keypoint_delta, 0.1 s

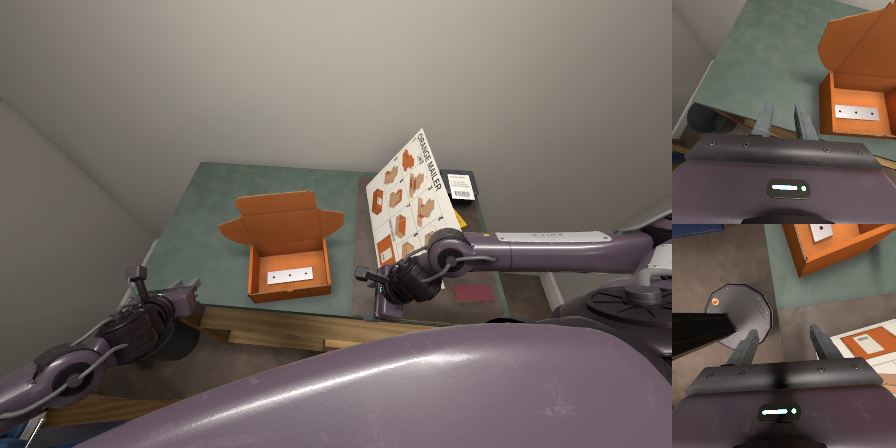R 87 653 204, -31 95 9, 14 -5 99, 74. L -357 604 230, -9 71 70, 99 0 13, 30. Base. Head -16 56. Camera 782, 0 83 56, 100 0 0

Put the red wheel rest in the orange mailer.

R554503489490494494495502493 L500500500 B500500500
